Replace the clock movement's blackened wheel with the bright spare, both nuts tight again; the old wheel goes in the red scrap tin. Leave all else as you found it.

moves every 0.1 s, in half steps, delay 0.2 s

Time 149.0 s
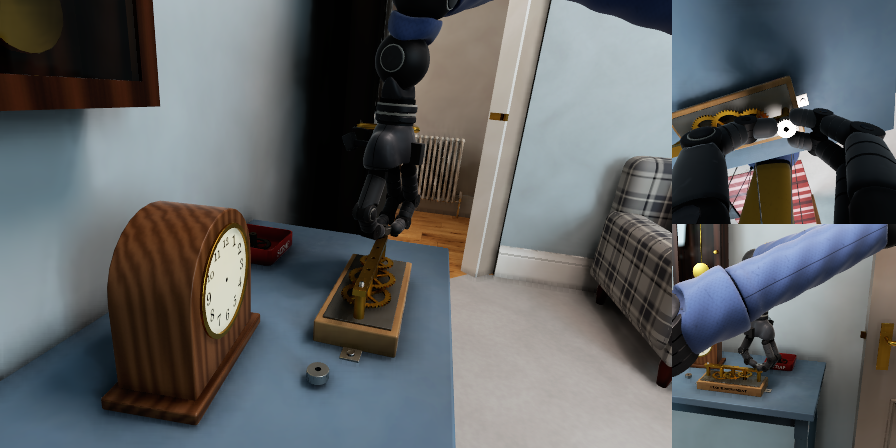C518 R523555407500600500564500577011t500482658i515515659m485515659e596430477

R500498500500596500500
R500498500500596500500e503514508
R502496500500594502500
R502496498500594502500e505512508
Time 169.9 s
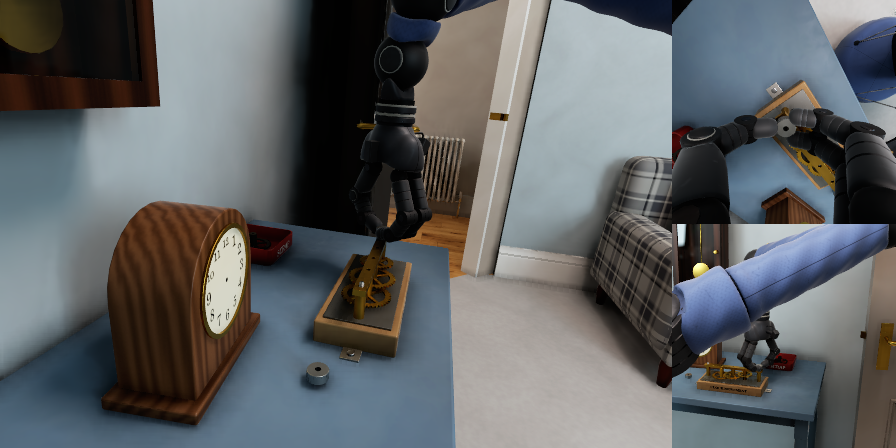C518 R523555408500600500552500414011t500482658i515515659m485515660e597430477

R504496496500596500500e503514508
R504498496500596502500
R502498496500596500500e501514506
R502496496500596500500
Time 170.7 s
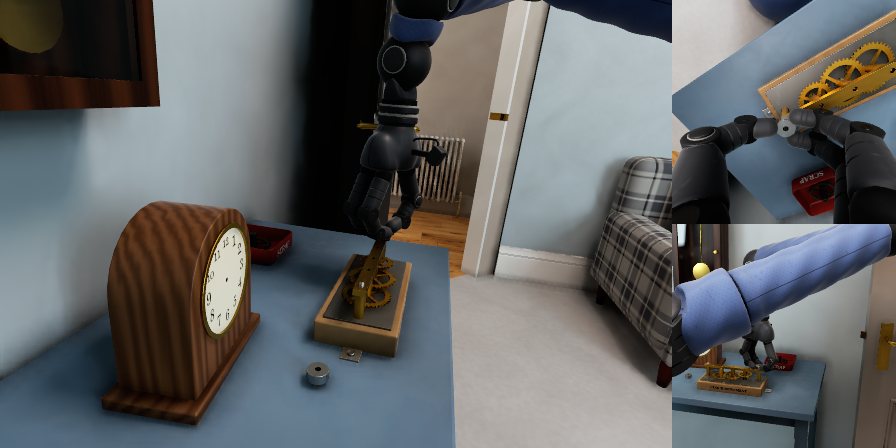C518 R524555407500600500421500438011t500482658i515515659m485515660e597434479

R500498496500546500500t500501500i500499500m500499500
R500496496500504500500t500499500i500501500m500501500
R500496496500456500500t500497500i500503500m500503500e502496500
R500498498502420500500t500496500i500504500m500504500
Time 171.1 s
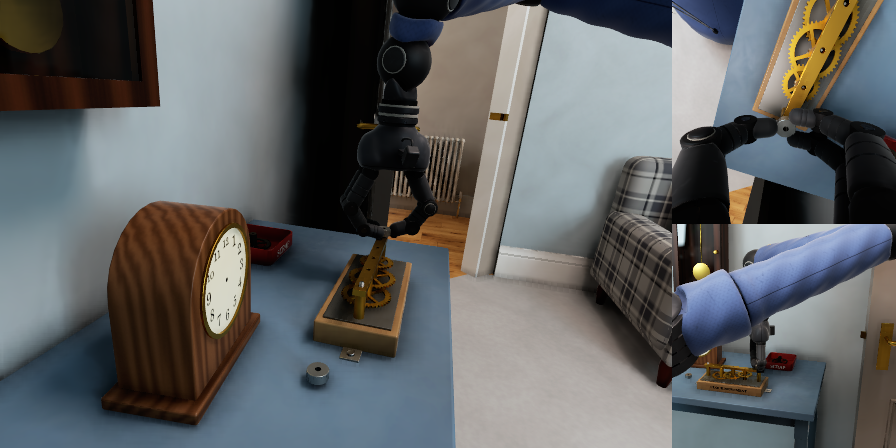C518 R524555407500600500400500491011t500481659i515515659m485515660e597437480

R500498500502408500500t500495500i500505500m500506500e502492498
R500498500500408500500i500504500m500506500
R500496498500408500500t500499500e504496500
R500496498500406500500i500502501m500501500
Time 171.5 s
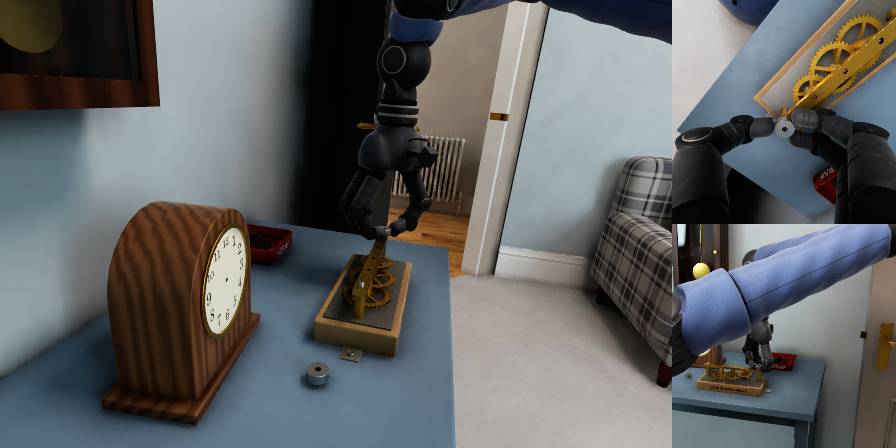C518 R524556407500600500416500445019t500477659i515519660m485519660e597435479

R500496498502406500500t500501500e500492496
R500498498502406500500
R500498498500406500500i500501500e502490496
R500498498500408500500
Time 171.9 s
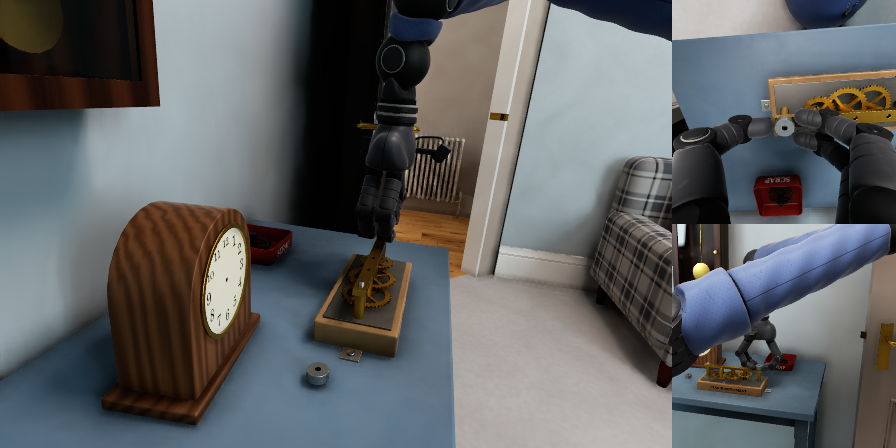C518 R524555407500600500471500404024t500476659i515522660m485522660e597433478

R500496498500404500500
R500498498502404500500e500492496
R500498496502404500500
R499496494500402500500e499490494
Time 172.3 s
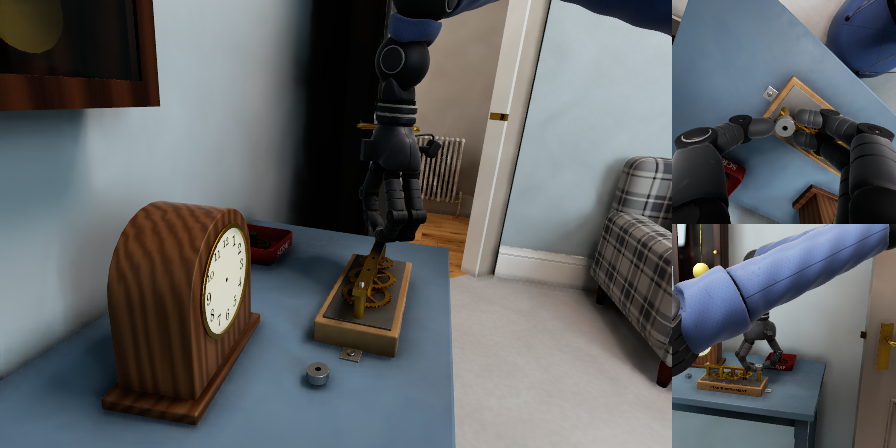C518 R524555407500600500542500409024t500476659i515522660m485522660e597431478

R500496496500404500500
R500496498502404500500e502492498
R500498496502402500500
R502498496500404500500e502490496
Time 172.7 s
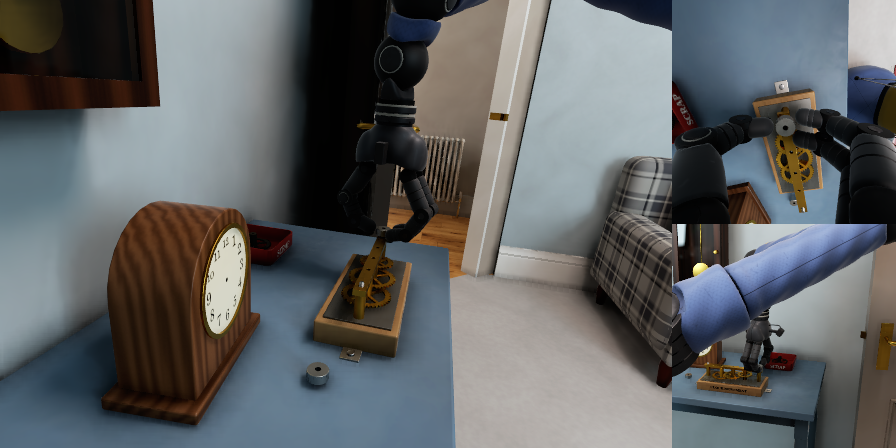C518 R523555407500600500592500460024t500476659i515522660m485522660e596428476

R502498496500404500500
R502496496500404500500
R502496496500404500500e501490494
R502498496500404500500
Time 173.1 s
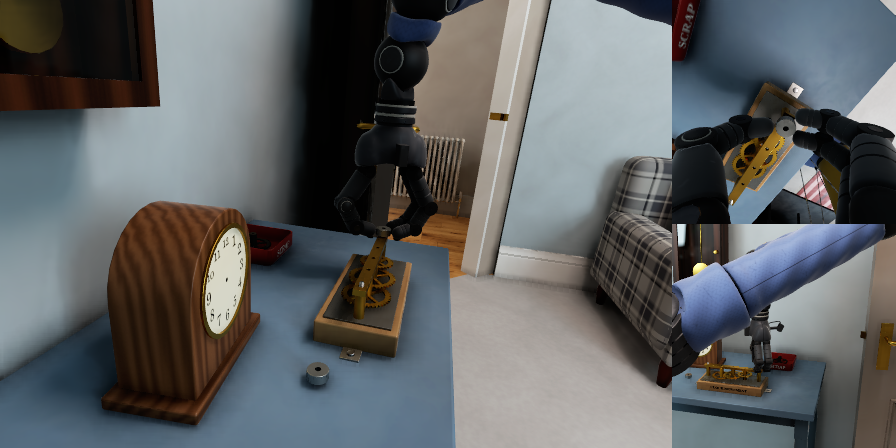C518 R523555407500600500595500532024t500476659i515522660m485522660e596425474

R502498496502402500500
R504498498502404500500e502490496
R504496498500404500500t500501500i500499500m500499500
R502496498500404500500t500505500i500495500m500495500e504490496
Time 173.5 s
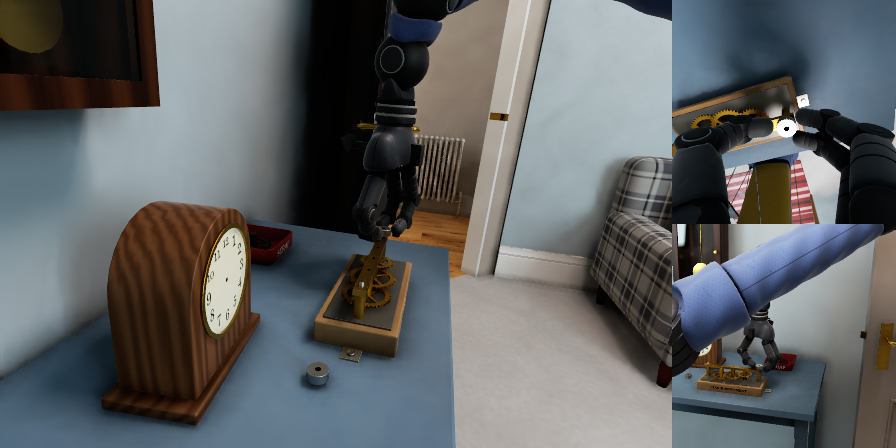C518 R523555406500600500548500588024t500476659i515522660m485522660e596422473

R502498498500404500500t500505500
R502496496500424500500t500505500i500495500m500495500
R502498498500466500500t500503500i500495500m500498500
Rt500498500i500495500m500500499
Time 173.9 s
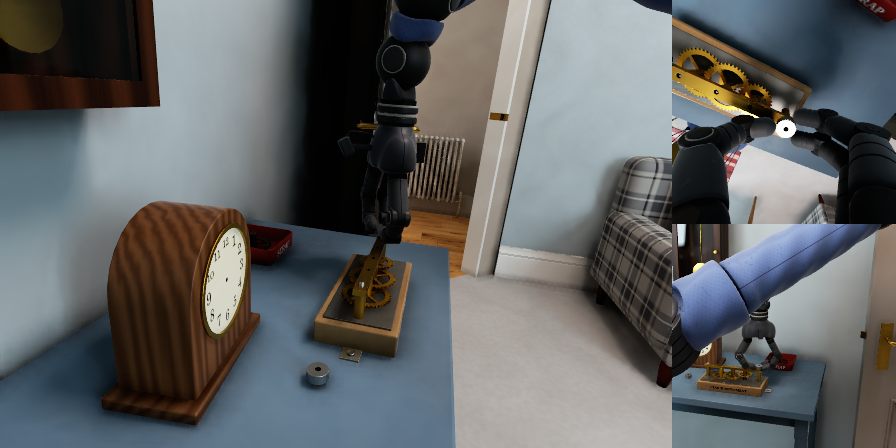C518 R524555406500600500477500597017t500480659i515519660m485519660e596419471

Rt500500499i500499499m500498499
Rt500502497i500499498m500496498
R502498496500522500500t500505497i500498498m500495498e499526512
R500496498500560500500t500505497i500497498e503542524
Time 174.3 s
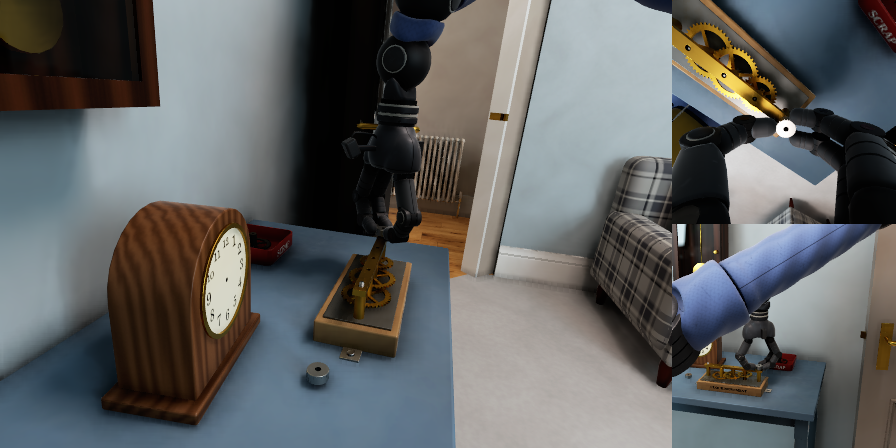C518 R524555407500600500462500593015t500480659i515516661m485518660e596419471

R500496498500586500500t500505498i500496498m500495498
R500496498500596500500t500505498i500496498m500495498
R500496498500596500500t500506497i500495498m500494497e501516508
R500496498500596500500
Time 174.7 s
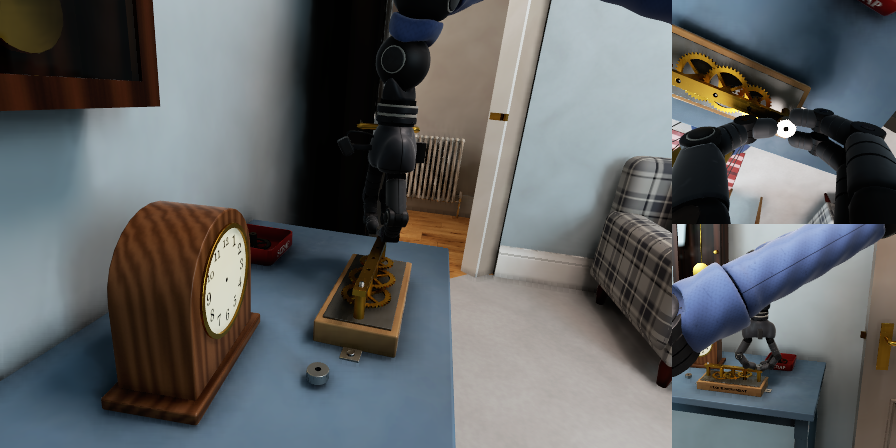C518 R524555406500600500500500600012t500482657i515515659m485516660e596425474

R500496498500596500500t500508497i500494498m500493498
R500496498500596500500e501514506
R500496498500596502500
R500496498502596502500m500494497e501512506
